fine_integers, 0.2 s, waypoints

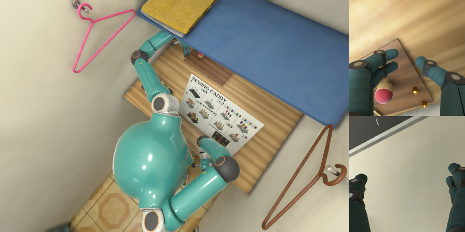R 266 -113 109, 17 -99 -1, 35 7 -93, 126, tips 0 -75 146, 12 74 147, -12 74 147. L 70 722 61, 1 0 -100, -41 91 0, 28, tips 0 23 146, 12 -22 147, -12 -22 146. Base. Camera 209 -31 1073, -15 28 -95, 99 11 -13
26621,-11262,10919,1979,19946,-19093,12610,0,-7490,14558,1152,7365,14673,-1151,7365,14673,7024,72222,6075,-6626,30563,-29,2771,0,2303,14584,1151,-2160,14682,-1152,-2195,14648,0,0,0

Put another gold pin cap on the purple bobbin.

26647,-11303,10903,1978,19954,-19089,12610,0,-7487,14559,1152,7360,14675,-1151,7360,14675,7045,72182,6110,-6627,30565,-21,2804,0,2289,14584,1152,-2171,14677,-1152,-2163,14640,8,-16,-1
